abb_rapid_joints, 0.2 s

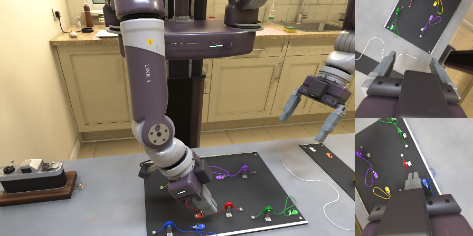R joints -6 67 17 78 -98 -29 35, 515 -33 34, 14 49 -86, 96 -28 0, 2. L joints 27 40 22 111 -110 -30 15, 391 238 136, 16 -44 -88, -94 -34 0, 94. Torso joints 811. Base. Camera 825 -155 454, -85 14 -52, 16 99 1
T_ROB_R: MoveAbsJ [-6.1,67.2,17.0,78.1,-98.5,-28.7,35.5], vmax, fine, tool0;
T_ROB_R: g_MoveTo 1.8;
T_ROB_L: MoveAbsJ [26.8,39.9,21.6,111.0,-109.5,-29.9,14.8], vmax, fine, tool0;
T_ROB_L: g_MoveTo 93.7;
Set_torso [810.6];
Set_base [0.0,0.0,0.0];

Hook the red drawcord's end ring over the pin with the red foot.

T_ROB_R: MoveAbsJ [-6.2,67.7,17.0,77.7,-98.3,-28.7,35.4], vmax, fine, tool0;
T_ROB_R: g_MoveTo 0.0;
